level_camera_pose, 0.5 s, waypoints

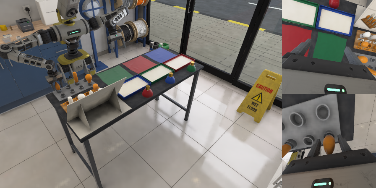R -666 910 1174, 0 100 0, -75 0 -66, 56. L -183 701 1436, 32 88 -37, -75 0 -66, 110. Base. Camera 967, 0 64 77, 100 0 0
R333728544500600500425500434056 L454675609532588463425500434110 B500500500

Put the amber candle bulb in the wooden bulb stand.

R333728544500600500425500434052 L454675609530588464425499434110
